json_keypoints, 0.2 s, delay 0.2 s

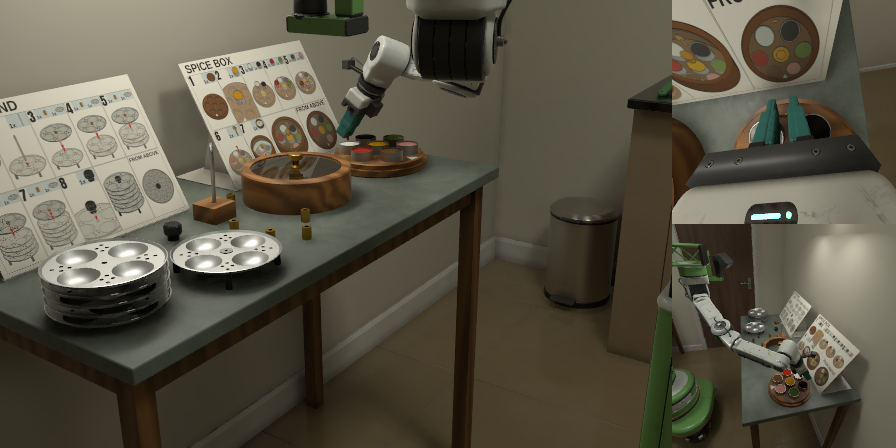R 880 -504 72, 54 0 -84, 0 -100 0, 16. Base. Camera -216 1054 546, 55 -76 -35, -81 -58 -2
{"arm": {"points": [814.8, -503.8, 172.7, 880.0, -485.8, 72.0, 880.1, -522.3, 72.1]}, "base": [0.0, 0.0, 0.000]}

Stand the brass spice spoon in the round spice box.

{"arm": {"points": [814.8, -503.6, 172.6, 880.0, -476.5, 71.8, 880.2, -531.0, 72.0]}}
